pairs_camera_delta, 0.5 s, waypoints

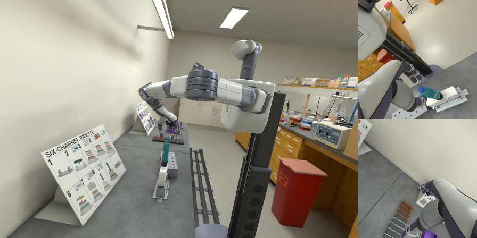R 24 -211 1425, -12 97 22, -99 -11 -4, 96, tips 15 -12 123, 21 106 124, 4 106 125, -13 107 122, -28 104 102. L -54 77 874, -11 97 21, -99 -10 -6, 38, tips 15 -21 124, 24 -73 126, 6 -74 126, -10 -40 66, -21 -39 60. Base. Camera 565, 12 -97 -22

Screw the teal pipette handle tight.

R: position x=+0 y=+0 z=-1 | L: position x=-3 y=+18 z=+8 rotation rx=+0.1 ry=+0.3 rz=+0.4 thumb thumb_x=+0 thumb_y=+0 thumb_z=+0 index index_x=+0 index_y=+0 index_z=+1 middle middle_x=+0 middle_y=+0 middle_z=+0 ring ring_x=+0 ring_y=+0 ring_z=+0 little little_x=+0 little_y=+0 little_z=-1 | base forward=+0 left=+0 turn_left=+0.0
